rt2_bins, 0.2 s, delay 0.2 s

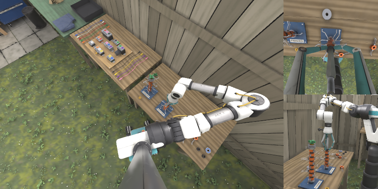R 248 -332 213, 0 0 -100, -100 -2 0, 25, tips 0 -20 198, 16 9 198, -16 9 199. Base. Camera 46 -26 1163, 35 -9 -93, -27 -96 -1

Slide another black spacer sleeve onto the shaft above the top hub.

0 128 128 128 128 128 128 211 128 126 128 130 129 128 127 129 128 128 128 128
